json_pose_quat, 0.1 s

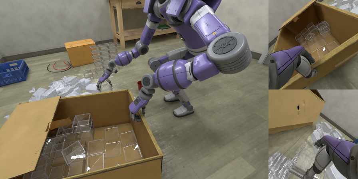R 620 -228 181, -2 3 -100, 97 26 -1, 96, tips 15 -12 123, 21 108 123, 4 106 125, -12 106 122. L 442 311 316, -24 -1 -97, -97 -7 24, 13, tips 13 -31 125, 21 -59 125, 4 -60 125, -13 -59 121. Camera 562 787 841, -16 -80 -58, -97 23 -5
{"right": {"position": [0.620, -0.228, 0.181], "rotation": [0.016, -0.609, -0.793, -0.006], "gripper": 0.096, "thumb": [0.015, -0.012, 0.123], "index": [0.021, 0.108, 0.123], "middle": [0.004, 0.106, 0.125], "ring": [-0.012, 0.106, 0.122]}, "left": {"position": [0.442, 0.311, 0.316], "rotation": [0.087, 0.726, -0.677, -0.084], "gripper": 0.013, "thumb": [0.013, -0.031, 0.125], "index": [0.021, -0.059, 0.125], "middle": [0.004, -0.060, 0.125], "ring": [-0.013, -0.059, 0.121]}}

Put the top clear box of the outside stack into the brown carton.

{"right": {"position": [0.618, -0.228, 0.178], "rotation": [0.016, -0.608, -0.794, -0.005], "gripper": 0.089, "thumb": [0.014, 0.012, 0.126], "index": [0.020, 0.089, 0.128], "middle": [0.004, 0.100, 0.125], "ring": [-0.012, 0.099, 0.123]}, "left": {"position": [0.440, 0.297, 0.316], "rotation": [0.088, 0.725, -0.678, -0.082], "gripper": 0.000, "thumb": [0.020, -0.068, 0.106], "index": [0.020, -0.040, 0.117], "middle": [0.004, -0.051, 0.121], "ring": [-0.013, -0.055, 0.120]}}
